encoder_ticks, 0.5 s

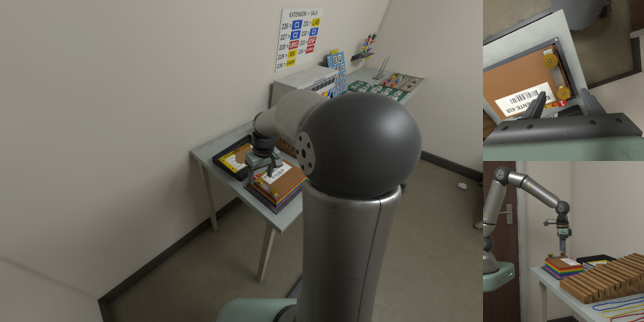R joints -26 14 -18 110 5 57 159, 478 79 93, 0 0 -100, -45 89 0, 69. Torso joints 370. Base. Head 0 42. Camera 16 150 589, 74 0 -67, 0 -100 0
1753,2203,1843,3302,2104,2696,3856,69,370,0,0,2048,2047,2525

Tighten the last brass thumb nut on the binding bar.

1751,2129,1835,3240,2076,2827,3867,110,370,0,0,2048,2047,2525
